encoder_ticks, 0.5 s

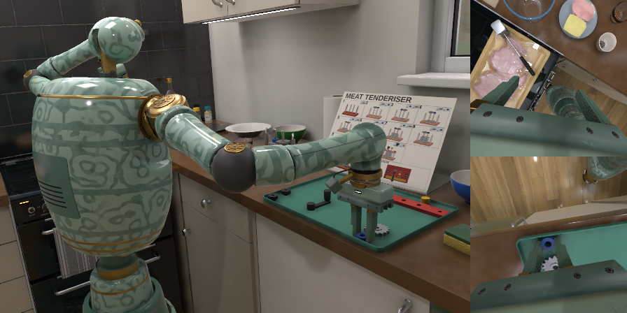R joints 121 118 -108 89 -139 114 -52, 198 -691 21, -1 0 -100, 24 97 -1, 25. L joints 165 77 -115 131 160 -127 99, 336 330 284, 29 0 -96, 0 -100 0, 110. Torso joints 318. Base. Camera -594 -989 446, 74 61 -27, 62 -78 -6
3429,3394,822,3059,464,3349,1456,25,3929,2925,744,3535,3863,600,3174,110,318,0,0,2048

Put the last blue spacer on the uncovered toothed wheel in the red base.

3382,3340,904,3170,464,3444,1417,20,3927,2926,744,3535,3862,601,3174,110,319,0,0,2048
